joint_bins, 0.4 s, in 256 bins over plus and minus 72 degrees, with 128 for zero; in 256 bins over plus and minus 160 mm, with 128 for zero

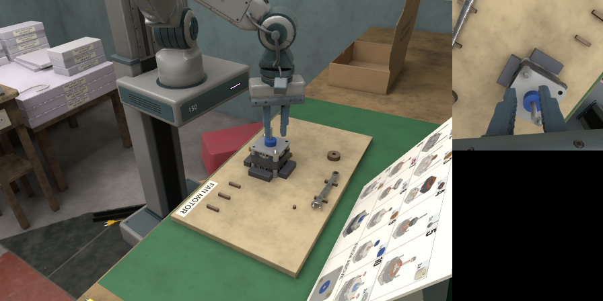R joints 64 48 68 111 -53 59 -105, 509 -129 140, 0 0 -100, -73 -69 0, 24. Torso joints 527. Camera 890 -704 545, -57 61 -55, 75 65 -5

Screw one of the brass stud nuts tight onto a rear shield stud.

141 125 142 145 125 127 107 56 129
